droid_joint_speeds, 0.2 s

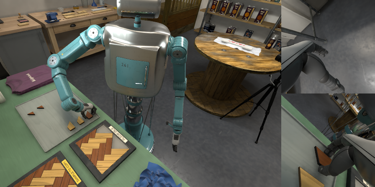R joints 37 52 -73 95 90 -79 -117, 253 -266 820, 0 0 -100, -87 49 0, 39, tips 15 20 125, 24 74 126, 6 74 125. L joints -15 14 0 55 1 -20 -1, 152 391 575, -34 24 -91, -94 -1 34, 96, tips 15 12 123, 21 -106 124, 4 -106 125. Torso joints 414. Base. Camera 886 191 1680, -74 -12 -66, -22 97 7

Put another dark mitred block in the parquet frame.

[0.00, 0.00, 0.00, 0.00, 0.00, 0.00, 0.00, 0.69, 0.001, 0.019, 0.000, 0.000, -0.027, 0.000, 0.000, -0.022, 0.000, 0.00, 0.00, 0.00, 0.00, 0.00, 0.00, 0.00, 0.00, 0.000, 0.000, 0.000, 0.000, 0.000, 0.000, 0.000, 0.000, 0.000, 0.000, 0.000, 0.000, 0.00]
